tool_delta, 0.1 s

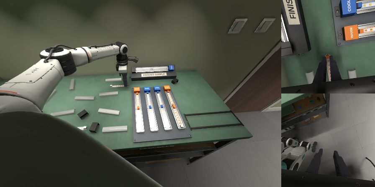R 441 348 -117, 0 100 0, 91 0 -43, 38. L -110 482 564, 0 100 0, 7 0 -100, 11. Base. Head 30 46. Camera 501, 0 72 70, 100 0 0

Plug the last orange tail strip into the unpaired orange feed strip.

L500500496500500500489
